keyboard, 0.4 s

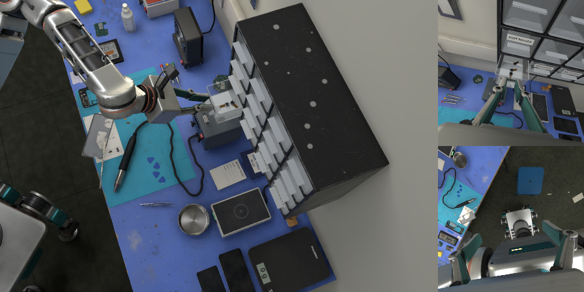R -496 841 126, 0 100 0, -40 0 -91, 144. L 7 969 474, 71 65 28, 36 0 -93, 21. Camera 1339, 4 94 34, 100 -5 0

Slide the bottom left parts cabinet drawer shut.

L> d36 w15
